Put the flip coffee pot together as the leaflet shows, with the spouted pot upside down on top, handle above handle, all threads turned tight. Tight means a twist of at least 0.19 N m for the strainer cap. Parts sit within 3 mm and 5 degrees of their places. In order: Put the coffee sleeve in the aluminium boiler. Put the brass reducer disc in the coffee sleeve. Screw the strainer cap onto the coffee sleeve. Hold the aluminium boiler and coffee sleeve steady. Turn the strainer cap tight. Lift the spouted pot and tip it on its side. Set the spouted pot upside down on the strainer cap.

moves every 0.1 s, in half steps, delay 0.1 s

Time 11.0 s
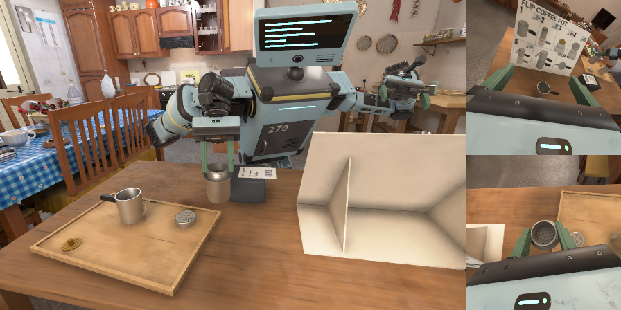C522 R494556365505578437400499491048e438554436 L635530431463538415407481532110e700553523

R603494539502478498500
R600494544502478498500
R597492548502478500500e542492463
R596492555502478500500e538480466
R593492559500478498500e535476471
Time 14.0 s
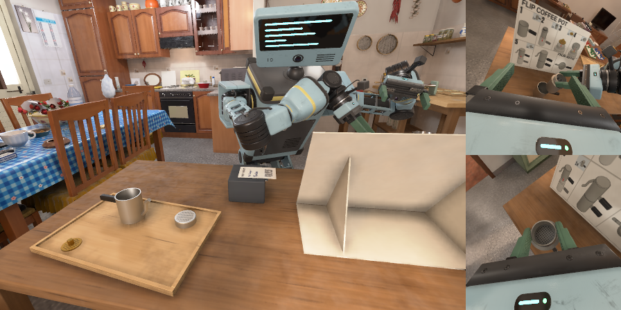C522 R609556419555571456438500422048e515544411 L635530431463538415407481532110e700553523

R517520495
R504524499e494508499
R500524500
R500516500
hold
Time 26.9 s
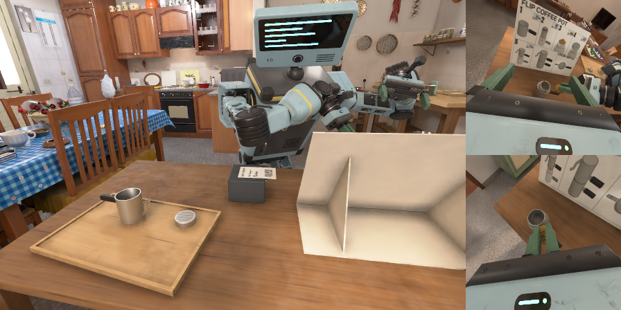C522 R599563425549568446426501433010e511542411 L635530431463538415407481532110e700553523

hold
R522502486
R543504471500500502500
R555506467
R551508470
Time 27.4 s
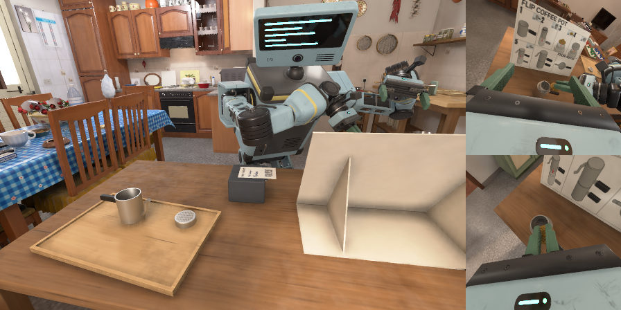C522 R607564420548569447426500433010e515542412 L635530431463538415407481532110e700553524

R533514479500500500500
R515522491
R506526497
R500528500
R498528500
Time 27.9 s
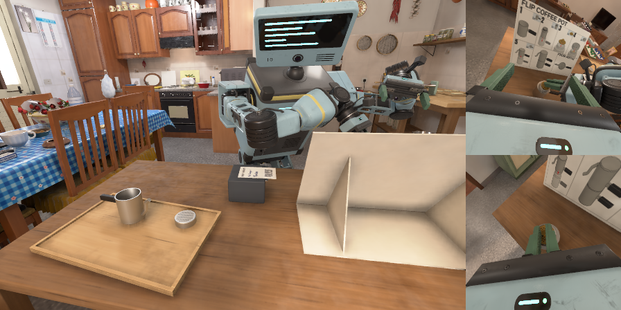C522 R612570418548569446426500433010e518545412 L635530431463538415407481532110e700553524

R500526500
R500514500
hold
hold
R500502500
R500502500500500500510
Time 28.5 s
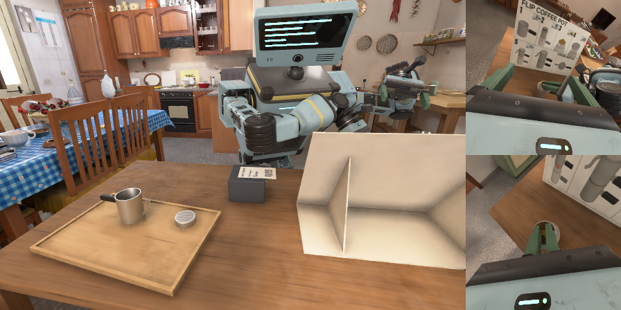C522 R612573418549569446426500433010e517547412 L635530431463538415407481532110e700553524

R500502500500500500504
R500498500 L500496500500502500478
R500474500 L498474500496508501500
R498450498500500502540 L494460499494516501500
R478440492498494509540 L484484489490524502500
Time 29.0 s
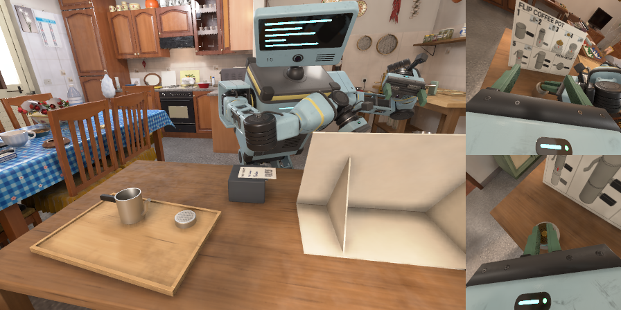C522 R612568418548569446426500433020e518544412 L634526431457536417410482539088e700553521

R454444483495486515540e459450490 L473526479488530502500
R428458473494476524539 L474566483486532503500e493540528
R410474467494468530500 L480588492484532503500
R402482466492466532500 L487598498482530503500
R400484467492466532500 L489600498482530503500
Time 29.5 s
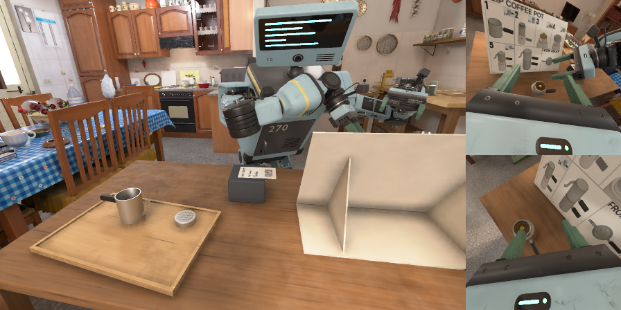C522 R592558410543576452446480419073e498534409 L628543427434524429425487565088e697566527

R401482464494464532500 L489600498482530503500
R399484465496464531500 L487600498482530503500
R399482465496462531500 L490596500482528503500
R399484465496462529500 L492590500483526505500
R399484465495462527500 L492572502487522505500
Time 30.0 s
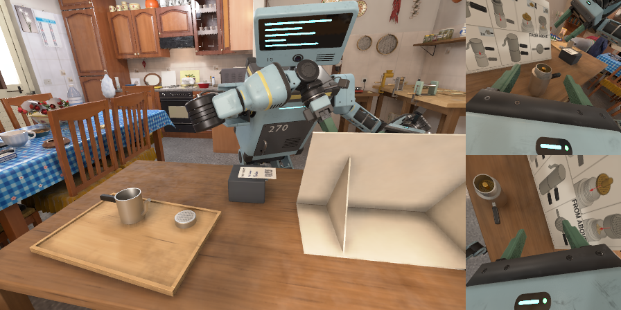C522 R565553400536585461485464408073e472531413 L626569427416510446446496584088e683591529

R399484465495460527500e425492531 L494550501490514502500
R399488465497458527500e429492534 L498526500494508499500
R400496467499458527500e435496533
R399506465499456525500 L500498498500500500500
R399518465499456525500
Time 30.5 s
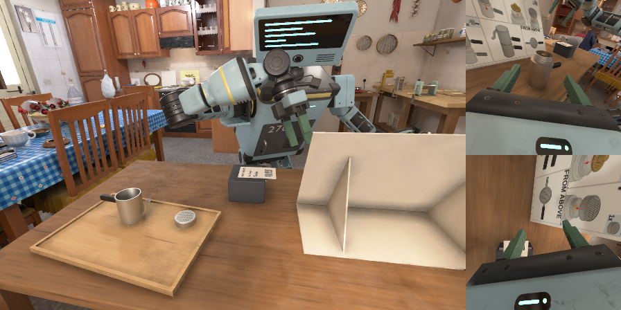C522 R538551390527592471530463412073e453530422 L625576427412507452452500588088e679596527

R402526466501456524500
R402534468501458524500 L500500500
R404538468502456522500
R404540468502456522500
R404540468502456520500
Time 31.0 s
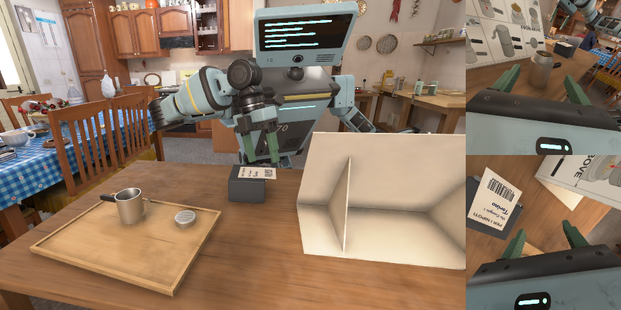C522 R511560381517597481569475432073e441535430 L625576427413507452452500588088e679596527

R404540468503456518500e476506523
R404540468505454517500e483502518
R406540467505454517500
R406540467507454515500
R406540467507456515500
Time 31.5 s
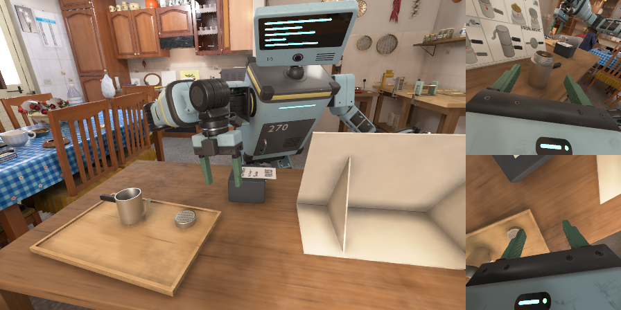C522 R485571371508599492594490467073e437537435 L625576427413507452452500588088e678595528

R408538469507456513500
R413536472509458513500
R430528477508466511500
R452518483505476507500
R476510490
